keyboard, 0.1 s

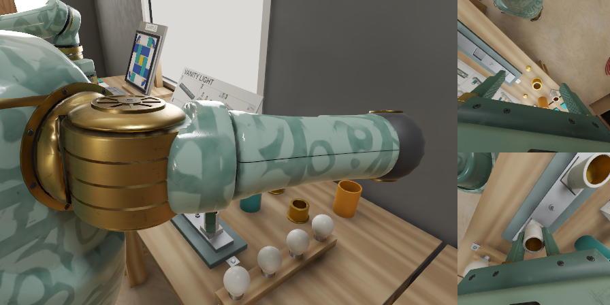R -28 442 499, 0 100 0, 5 0 100, 33. L -392 269 747, 0 100 0, -92 0 38, 110. Base. Camera 1298, 1 48 88, 100 -2 0

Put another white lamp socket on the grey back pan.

R> f1 w1 x10
